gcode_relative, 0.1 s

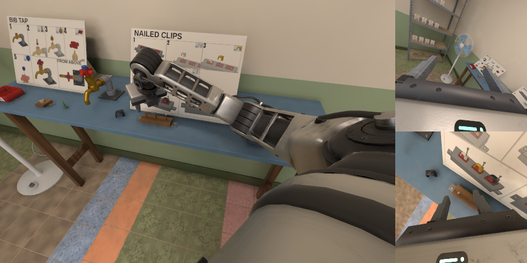R 591 -232 78, 49 -7 -87, -14 -99 0, 54. L 326 499 424, 99 9 -7, 10 -97 23, 110. Head -40 44. Camera 103 -53 430, 55 -46 -70, -64 -77 0

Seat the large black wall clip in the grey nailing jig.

T1 G91 G1 X17.2 Y14.2 Z-2.6 A-0.1 B-0.4 C-1.9 S54.3
